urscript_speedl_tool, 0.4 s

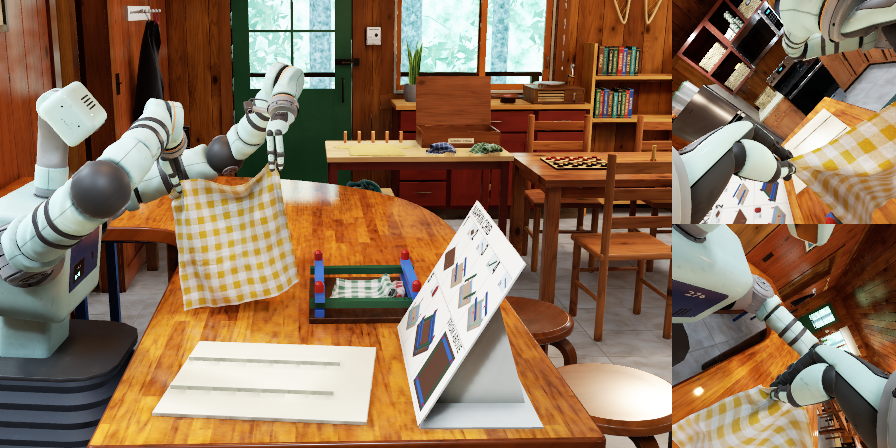R -322 354 1709, 18 95 24, -22 -20 95, 0, tips 12 36 105, 18 41 105, 4 38 105. L -122 308 1697, 0 98 -18, 0 18 98, 0, tips 12 -38 104, 18 -41 105, 4 -34 103. Base. Camera 1626, 0 24 97, 100 0 0

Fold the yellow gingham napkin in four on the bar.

speedl(in_tool([0.021, -0.021, -0.024, 0.13, 0.18, 0.23]), a=5) # right
rq_move(255) # right
set_thumb([0.000, 0.000, 0.000]) # right
set_index([0.000, 0.000, 0.000]) # right
set_middle([0.000, 0.000, 0.000]) # right
speedl(in_tool([-0.006, -0.019, 0.036, -0.08, -0.02, 0.00]), a=5) # left
rq_move(255) # left
set_thumb([0.000, 0.000, 0.000]) # left
set_index([0.000, 0.000, 0.000]) # left
set_middle([0.000, 0.000, 0.000]) # left
set_base([0.000, 0.000, 0.000])
